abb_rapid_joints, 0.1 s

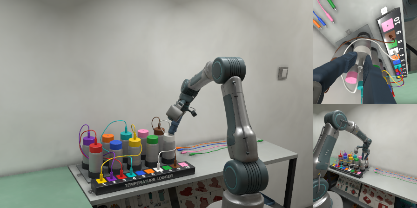R joints 24 20 96 21 58 -66, 575 -160 186, 24 23 -94, -54 84 7, 22. Torso joints 18. Base. Camera -544 979 691, 72 -66 -22, -67 -74 3
MoveAbsJ [24.0,19.9,96.4,21.1,57.8,-66.4], vmax, fine, tool0;
g_MoveTo 22.0;
Set_torso [18.4];
Set_base [0.0,0.0,0.0];

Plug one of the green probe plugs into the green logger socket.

MoveAbsJ [24.7,18.1,95.2,19.3,60.9,-63.7], vmax, fine, tool0;
Set_base [-0.1,0.1,0.0];
